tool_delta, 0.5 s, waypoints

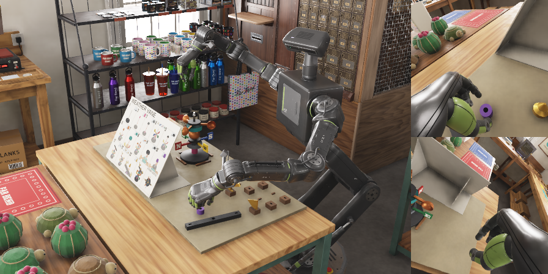R -87 698 2133, 1 100 1, -89 1 -46, 8, tips 15 30 124, 15 63 126, 7 43 75, -10 40 66, -21 39 59. L -18 949 1458, -3 93 37, 100 0 8, 27, tips 15 -18 124, 15 -76 126, 6 -44 75, -10 -41 66, -21 -39 60. Base. Camera 1008, 0 42 91, 100 0 0

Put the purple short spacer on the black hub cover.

R500500500500500500501t500500500i500500500m500500500r500500500l500500500 L499500509500500500499t500501500i500501500m500500500r500500500l500500500 B500500500
